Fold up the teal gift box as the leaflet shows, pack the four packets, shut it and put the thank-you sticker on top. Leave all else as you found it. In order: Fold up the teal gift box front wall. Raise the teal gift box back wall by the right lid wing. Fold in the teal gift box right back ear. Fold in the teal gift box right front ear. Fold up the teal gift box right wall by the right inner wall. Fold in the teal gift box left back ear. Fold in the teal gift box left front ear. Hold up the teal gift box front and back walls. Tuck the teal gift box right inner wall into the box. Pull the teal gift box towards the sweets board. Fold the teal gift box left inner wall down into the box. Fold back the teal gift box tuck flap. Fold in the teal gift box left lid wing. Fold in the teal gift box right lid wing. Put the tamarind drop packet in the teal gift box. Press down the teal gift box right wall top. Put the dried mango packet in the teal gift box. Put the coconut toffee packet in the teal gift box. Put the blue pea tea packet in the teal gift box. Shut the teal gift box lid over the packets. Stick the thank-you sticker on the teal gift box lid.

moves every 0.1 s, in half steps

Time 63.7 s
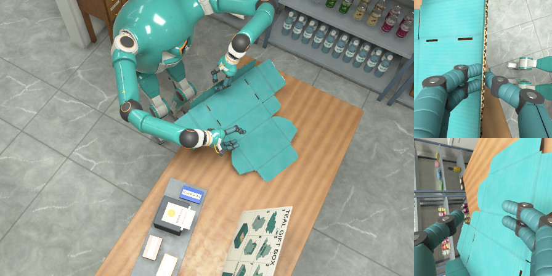C564 R543847423586544525463588469050t500466646i512532646m488533646e433842449 L521845484466591477437496578000t500507643i512493645m488492645e574810563

R496486469538536505500
R497492483521522504500
R500498496506506501500
hold
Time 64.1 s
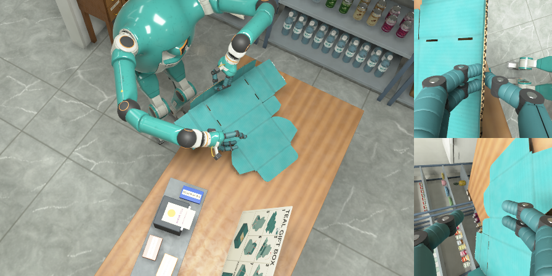C564 R542845418589543518458590492050t500466646i512532646m488533646e431841449 L521846484466591477437496578000t500507643i512493645m488492645e574810563

hold
hold
R484534483
R469566469500502500500
R462580461
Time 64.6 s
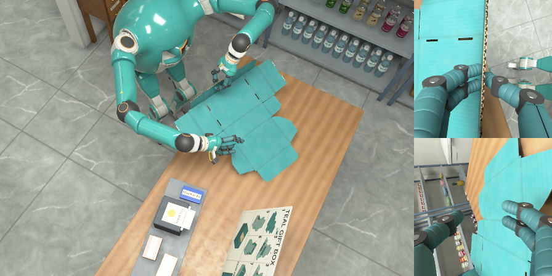C564 R539852415589543518458590492050t500466646i512532646m488533646e429845448 L521846484466591477437496578000t500507643i512493645m488492645e574810563

R465578462
R474586471
R487586485
R511570501
